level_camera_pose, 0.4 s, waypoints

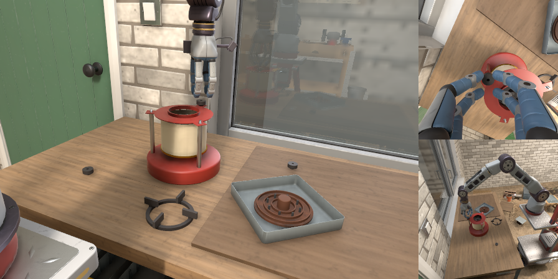R -12 198 817, 0 100 1, 21 1 -98, 15, tips 19 -15 147, 18 16 147, -18 16 146, -18 -16 147. Camera 402, 1 39 92, 100 -4 0
R497550454500600501521501402015t500500500i500500500m500500500r500500500

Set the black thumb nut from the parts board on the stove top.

R514543448500600500546500411032t500490500i500510500m500510500r500490500
